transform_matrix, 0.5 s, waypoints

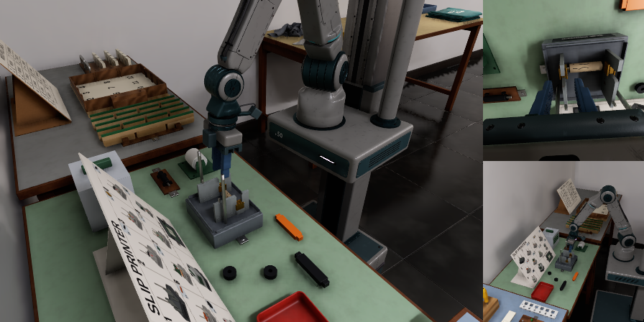R 468 28 125, 10 -1 -99, 11 99 0, 32. Base. Camera 853 615 610, -51 -66 -55, -78 62 -2
matrix: -0.988 0.112 0.104 0.468 0.112 0.994 -0.009 0.028 -0.104 0.003 -0.995 0.125; gripper: 0.032
base: 0.000 0.000 0.000

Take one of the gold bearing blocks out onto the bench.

matrix: -0.989 0.111 0.102 0.468 0.111 0.994 -0.009 0.028 -0.102 0.003 -0.995 0.082
